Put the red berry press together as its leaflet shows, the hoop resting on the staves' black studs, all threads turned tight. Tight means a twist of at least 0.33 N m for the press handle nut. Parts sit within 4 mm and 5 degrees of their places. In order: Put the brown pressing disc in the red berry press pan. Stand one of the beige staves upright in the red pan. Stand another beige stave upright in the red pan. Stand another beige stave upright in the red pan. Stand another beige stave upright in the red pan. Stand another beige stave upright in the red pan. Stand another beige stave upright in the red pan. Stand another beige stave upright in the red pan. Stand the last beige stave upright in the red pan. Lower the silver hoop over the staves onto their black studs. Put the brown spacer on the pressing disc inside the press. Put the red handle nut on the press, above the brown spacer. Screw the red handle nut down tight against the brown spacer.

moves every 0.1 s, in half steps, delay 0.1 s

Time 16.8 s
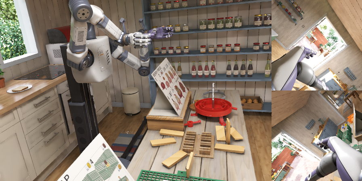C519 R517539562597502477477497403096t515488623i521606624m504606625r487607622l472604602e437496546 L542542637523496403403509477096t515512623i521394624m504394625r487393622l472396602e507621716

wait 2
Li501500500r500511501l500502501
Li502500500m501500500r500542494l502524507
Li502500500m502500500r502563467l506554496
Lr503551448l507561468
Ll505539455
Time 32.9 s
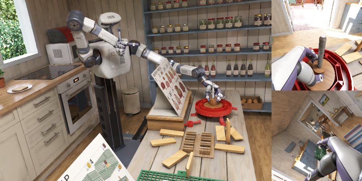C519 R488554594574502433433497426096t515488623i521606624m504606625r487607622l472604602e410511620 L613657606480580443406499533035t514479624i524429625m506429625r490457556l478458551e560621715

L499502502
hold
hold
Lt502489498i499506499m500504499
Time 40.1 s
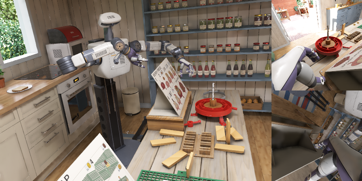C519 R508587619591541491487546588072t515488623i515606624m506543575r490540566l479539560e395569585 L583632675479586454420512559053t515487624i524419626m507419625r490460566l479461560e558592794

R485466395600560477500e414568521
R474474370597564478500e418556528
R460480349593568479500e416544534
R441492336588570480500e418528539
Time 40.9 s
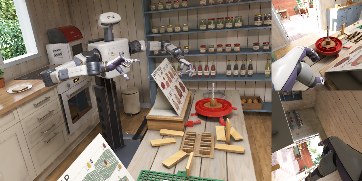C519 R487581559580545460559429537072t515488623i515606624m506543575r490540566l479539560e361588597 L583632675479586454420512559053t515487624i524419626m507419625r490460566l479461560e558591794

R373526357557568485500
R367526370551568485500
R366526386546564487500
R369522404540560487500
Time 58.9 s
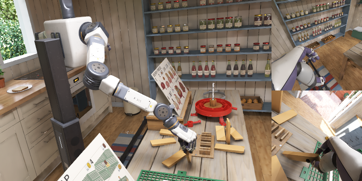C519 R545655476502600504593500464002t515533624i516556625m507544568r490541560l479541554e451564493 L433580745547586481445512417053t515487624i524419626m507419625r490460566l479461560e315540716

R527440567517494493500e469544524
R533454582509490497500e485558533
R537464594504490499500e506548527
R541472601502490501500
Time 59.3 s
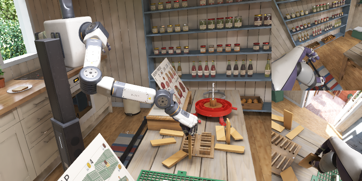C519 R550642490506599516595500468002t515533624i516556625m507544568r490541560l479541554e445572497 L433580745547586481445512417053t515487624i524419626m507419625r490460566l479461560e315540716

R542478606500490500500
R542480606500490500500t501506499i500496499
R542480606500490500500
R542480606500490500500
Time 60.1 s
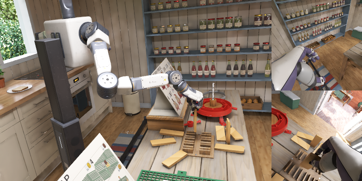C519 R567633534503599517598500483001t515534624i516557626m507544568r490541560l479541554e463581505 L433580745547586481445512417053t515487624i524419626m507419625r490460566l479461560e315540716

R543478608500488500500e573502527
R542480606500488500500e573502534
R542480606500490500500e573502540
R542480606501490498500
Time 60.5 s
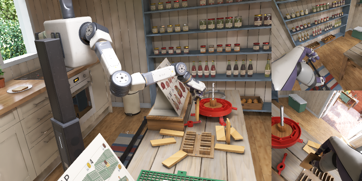C519 R576628557501599517600500490001t515534624i516557626m507544568r490541560l479541554e477582511 L433580745547586481445512417053t515487624i524419626m507419625r490460566l479461560e315540716

R543478608501488498500
R542480606502488501500
R541480603502490501500
R538486598500490500500
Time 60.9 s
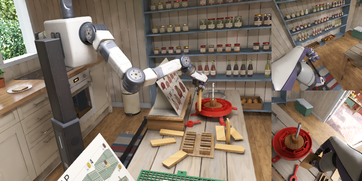C519 R585624579500598517600500498001t515534624i516557626m507544568r490541560l479541554e492583522 L433580745547586481445512417053t515487624i524419626m507419625r490460566l479461560e315540716

R534492591500490500500
R529502574501492498500
R522512557501494498500
R513520538
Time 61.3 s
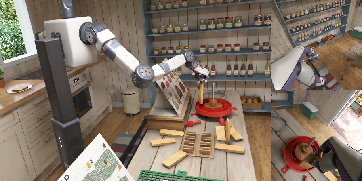C519 R592623598499599517600500505001t515534624i516557626m507544568r490541560l479541554e503584536 L433580746547586481445512417053t515487624i524419626m507419625r490460566l479461560e315540716

R510522522
R505520510
R501516504
R500510500
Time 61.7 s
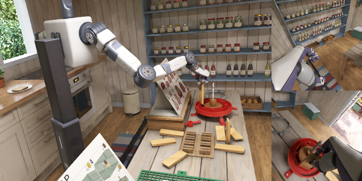C519 R594627604499598517600500506001t515534624i516557626m507544568r490541560l479541554e504586542 L433580745547586481445512417053t515487624i524419626m507419625r490460566l479461560e315540716

hold
hold
hold
R500500500t502509497i502491497m500500499r500501499
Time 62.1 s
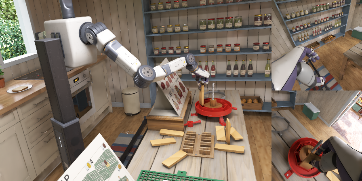C519 R594629604499598517600500506001t515534624i516557626m507544568r490541560l479541554e504586543 L433580745547586481445512417053t515487624i524419626m507419625r490460566l479461560e315540716

R500504500497502497500t502511496i502488496m500501498r500501498l500500498
R500506500495504494500t502512496i502487496m500500497
R500508500497504495500m500500497r499501498l500501498
R501510498499504497500i502488496m500501497r499501498l500501498
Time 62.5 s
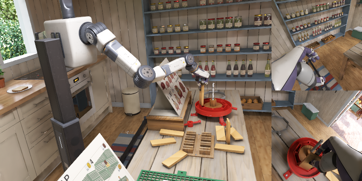C519 R594629604502599516600498505001t515534624i516556626m507544566r490542558l478541553e504587543 L433580745547586481445512417053t515487624i524419626m507419625r490460566l479461560e315540716

R501512498
R500512500
R499512502
R500500500
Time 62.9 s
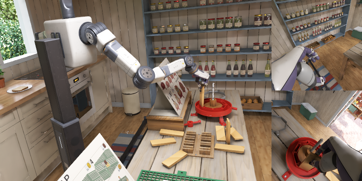C519 R595631603503599515600496503001t515534624i516556626m507545563r490543557l478542551e503588544 L433580745547586481445512417053t515487624i524419626m507419625r490460566l479461560e315540716

hold
hold
hold
hold
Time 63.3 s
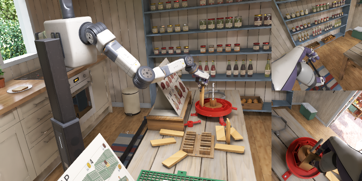C519 R595631603503599515600496503001t515535624i516556626m507545563r490543556l478542551e503588544 L433580745547586481445512417053t515487624i524419626m507419625r490460566l479461560e315540716

R498500499
hold
R499498502
R499494502
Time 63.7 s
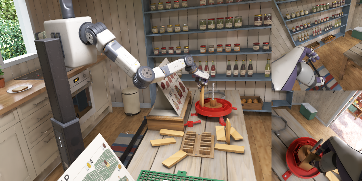C519 R594631603503599515600496503001t515534624i516556626m507545563r490543556l478542551e503588544 L433580745547586481445512417053t515487624i524419626m507419625r490460566l479461560e315540716

R500490500
R501490498
R500494500
hold
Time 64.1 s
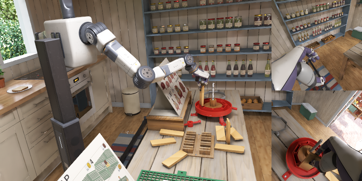C519 R594629603503599515600496503001t515534624i516556626m507545563r490543556l478542551e503587543 L433580745547586481445512417053t515487624i524419626m507419625r490460566l479461560e315540716

hold
hold
R500500500501500498500
R498500499499498496500
R498502499500498494500
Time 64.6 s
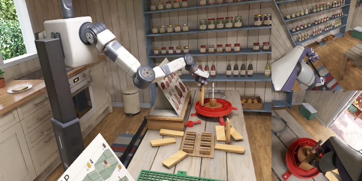C519 R595629604503599515600496503001t515534624i516556626m507545563r490543556l478542551e503588543 L433580745547586481445512417053t515487624i524419626m507419625r490460566l479461560e315540716

R498506499500500494500
R500508500500500494500
R500510500
R500510500
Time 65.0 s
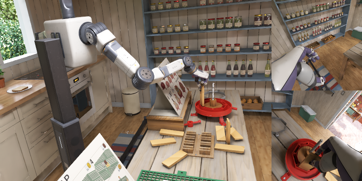C519 R594630603508599515600492504001t515534624i516556626m507545563r490543556l478542551e502589542 L433580745547586481445512417053t515487624i524419626m507419625r490460566l479461560e315540716

R500512500
R500512500
R500510500
R500510500
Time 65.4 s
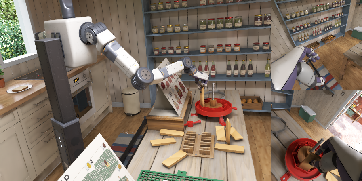C519 R594633603508599515600491504001t515534624i516556626m507545563r490543556l478542551e501589543 L433580745547586481445512417053t515487624i524419626m507419625r490460566l479461560e315540716

R500510500
R500510500
hold
hold
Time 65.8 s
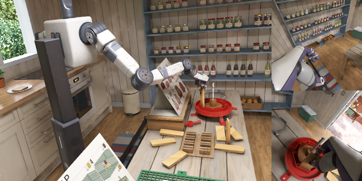C519 R595635603508599515600491504001t515534624i516556626m507545563r490543556l478542551e501590543 L433580745547586481445512417053t515487624i524419626m507419625r490460566l479461560e315540716

hold
R500508500
R500516500t500509498i501491497
Rt500503499i500497499
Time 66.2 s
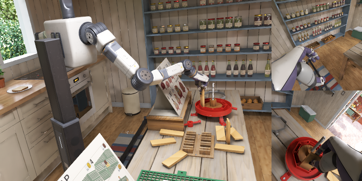C519 R594636603508599515600491504001t515534624i516556626m507545563r490543556l478542551e500590544 L433580745547586481445512417053t515487624i524419626m507419625r490460566l479461560e315540716

Rt500499500i500501500
Rt501497500i500503500
Rt501495500i500505500
Rt500492500i499511499m500498503r500500502l501498502
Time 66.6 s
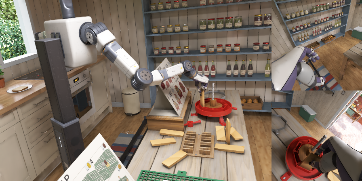C519 R595637603508599515600491504005t515532624i516558626m507545563r490543556l478542551e500590544 L433580745547586481445512417053t515487624i524419626m507419625r490460566l479461560e315540716

Rt500496500i499508500m500499503r500498507l501498505
Rm500499507l500499504
R500498500t500501500m500500504r500500502l500499503
R500480500i500499500r500500502l500500502
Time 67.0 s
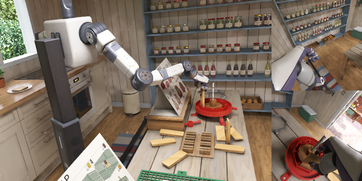C519 R595637603508599515600491504014t515527624i515568626m507544568r490541563l478540555e500590544 L433580745547586481445512417053t515487624i524419626m507419625r490460566l479461560e315540716

R499462497t500495500i500504499m500500502r500500502
R492454487498502499500t500484500i500515499l501500502
R481458473496506499500m500500502r500500502
R466470449495512496500i500510500m500500504l500500502
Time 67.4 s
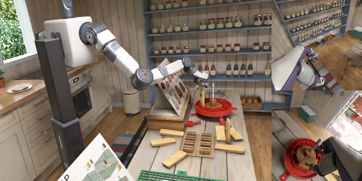C519 R594631602508599514600491504021t515522625i515572625m507544570r490541564l478539557e501589542 L433580745547586481445512417053t515487624i524419626m507419625r490460566l479461560e315540716

R450484427492518493500l500500502
R440492412490520493500
R439490409489520494500r500499501
R439490409489522494500e441490435
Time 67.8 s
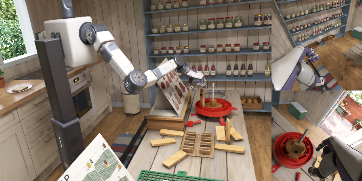C519 R583626586515599507599486491037t515511624i515582625m507543574r490541566l478539560e492589530 L433580745547586481445512417053t515487624i524419626m507419625r490460566l479461560e315540716

R439492409487522494500
R440498410487522496500
R439504407488522498500
R439508407489524501500e434496462
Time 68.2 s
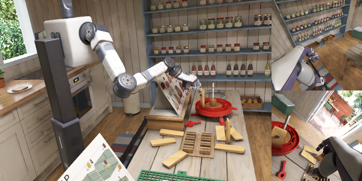C519 R571624567519598496595481477037t515511624i515582625m507544574r490540566l478539560e479587517 L433580745547586481445512417053t515487624i524419626m507419625r490460566l479461560e315539716

R440516410489524503500e437494467
R442522410488524505500e440494472
R444528411490522505500e440494479
R444536413489522507500e440496483
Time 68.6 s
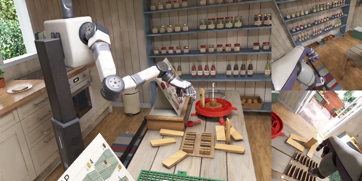C519 R558628547516598486591480463037t515511624i515582625m507544574r490540566l478539560e465586510 L433580745547586481445512417053t515487624i524419626m507419625r490460566l479461560e315539716

R445540415491524510500e445496487
R447544416492524512500e452496491
R449548417494522513500e456496492
R450554419496522513500e462496494
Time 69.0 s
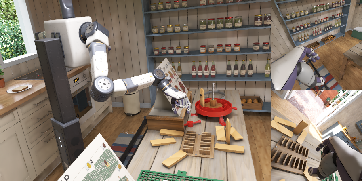C519 R548635531507597479586483451037t515511624i515582625m507544574r490540566l478539560e454585507 L433580745547586481445512417053t515487624i524419626m507419625r490460566l479461560e315539716

R451558422496522513500e467498498
R452560420496522513500e473498500
R451560422498520514500e477500501
R453560422500520515500e481500500
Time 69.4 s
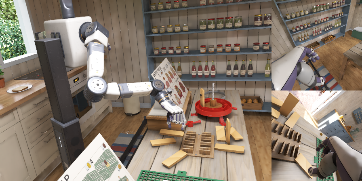C519 R536649511493597476577490437037t515511624i515582625m507544574r490540566l478539560e446585506 L433580745547586481445512417053t515487624i524419626m507419625r490460566l479461560e315539716

R451560422500520515500e487502502
R455560425500520515500e493502502
R459560430500518515500e501504504
R470554449499514510500e508510509
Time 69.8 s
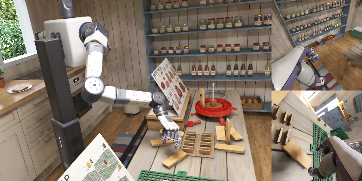C519 R526661495479595478568498426037t515511624i515582625m507544574r490540566l478539560e443585506 L433580745547586481445512417053t515487624i524419626m507419625r490460566l479461560e315540716

R482546469498510506500e509514511
R492528487499506504500
hold
hold
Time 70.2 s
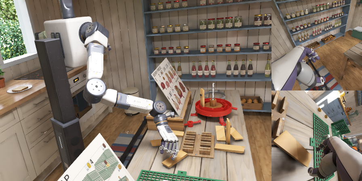C519 R522669489473594479563500422037t515511624i515582625m507544574r490540566l478539560e444587508 L433580745547586481445512417053t515487624i524419626m507419625r490460566l479461560e315540716

hold
R497520497
R492540493
R488550492
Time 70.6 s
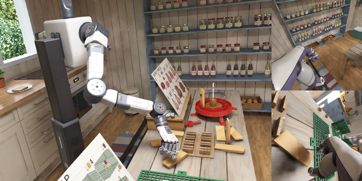C519 R522672489473594479563501422037t515511624i515582625m507544574r490540566l478539560e445587508 L433580745547586481445512417053t515487624i524419626m507419625r490460566l479461560e315540716

R489546494t500505500i500495500
R491536495
R495522496t500505500i500495500
R496510499t500504500i500495500
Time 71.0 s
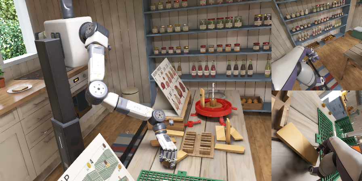C519 R520680487473594479563500422031t515515624i515578625m507544574r490540566l478539560e446591512 L433580745547586481445512417053t515487624i524419626m507419625r490460566l479461560e315540716

R498504499t500504500i500495500
R500502500t500504500i500495500
Rt500502500i500498500r500500499
R500502500t500504499i501496499m500500497r500500497l501500498
hold
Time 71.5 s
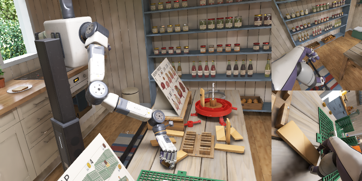C519 R519681487473594479563500422027t515517625i515575625m507544574r490540566l478539560e446591512 L433580745547586481445512417053t515487624i524419626m507419625r490460566l479461560e315540716

Rt500506499i500494499m500500497r500500497l501500497
Rm500500497r500500497
Rm500500497l500500498
Ri501495500m500500497r500501498l500501498
hold
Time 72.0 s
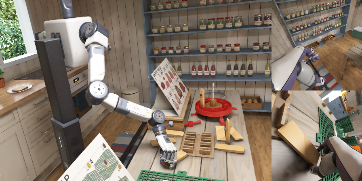C519 R519681487473594479563500422027t515518624i514575625m507544569r490540562l479539556e446591512 L433580745547586481445512417053t515487624i524419626m507419625r490460566l479461560e315540716

R500494500501500496500
R502484501504500495500
R505470504507500490500
R510454507511500487500e473476479
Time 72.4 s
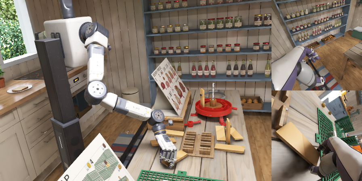C519 R520679487475595480563500422027t514518624i515575626m507544568r490541561l479540555e444591512 L433580745547586481445512417053t515487624i524419626m507419625r490460566l479461560e315540716

R512438510517500480500e464468474
R515426511520500477500e455464475
R515416513521500473500e448462477
R517408514522500471500t502505500r500501499l500500499e450462478
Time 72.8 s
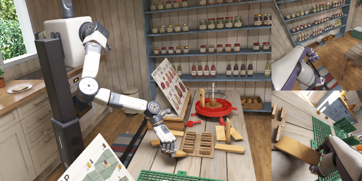C519 R523666490490599492563500422027t515518624i515575626m507544568r490541561l479540555e437585507 L433580745547586481445512417053t515487624i524419626m507419625r490460566l479461560e315539716

R518406516521500475500e452478493
R524406524517498478500e464496507
R529412534513498485500e480512517
R536416545509498490500e501520517
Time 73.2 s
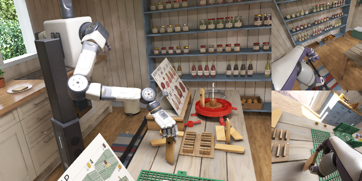C519 R528646495507600506564500423027t516518625i515575626m507544568r490541560l478540554e428580505 L433580745547586481445512417053t515487624i524419626m507419625r490460566l479461560e315540716

R546424559506496494500
R552432567
R557438573500496500500
R558442575e576508493
